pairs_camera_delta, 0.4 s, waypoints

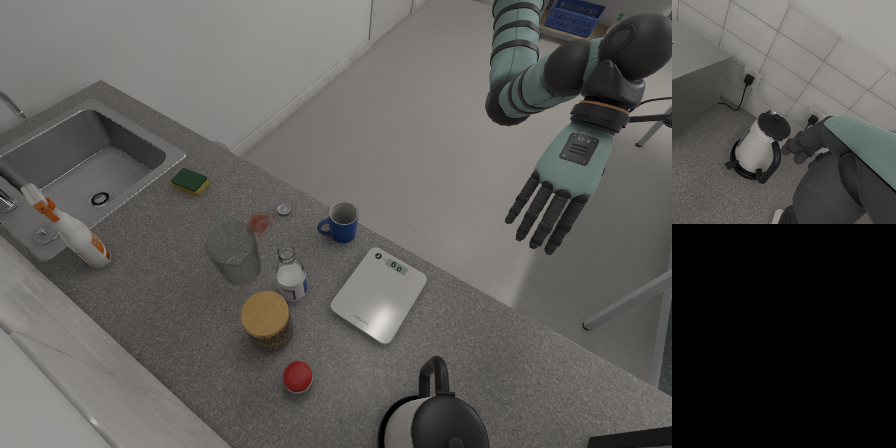R 336 -9 543, 7 62 78, -58 66 -48, 96, tips 15 -12 123, 26 105 124, 5 106 125, -16 106 122, -40 102 103. Base. Camera 1758, 1 -57 -82

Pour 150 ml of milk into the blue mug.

position x=-7 y=+24 z=-19 rotation rx=-11.0 ry=+11.9 rz=-2.3 | base forward=+0 left=+0 turn_left=+0.0
